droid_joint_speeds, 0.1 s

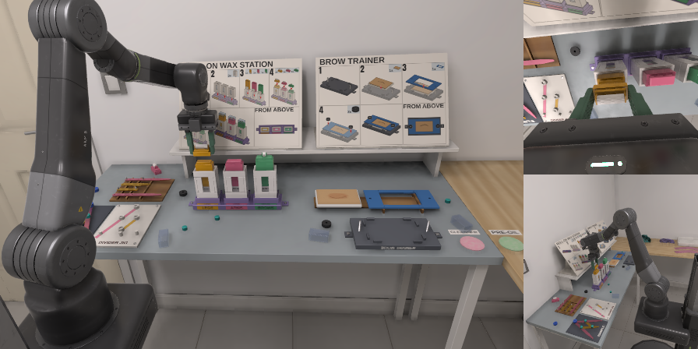R joints 14 35 76 0 69 -13, 554 -186 1050, 0 0 -100, -1 -100 0, 53. Torso joints 485. Base. Camera -442 -462 1504, 87 8 -48, 7 -100 -5

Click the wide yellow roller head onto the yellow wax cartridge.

[0.01, 0.05, 0.02, 0.00, -0.06, -0.01, 0.61, -0.001, 0.000, 0.000, 0.00]
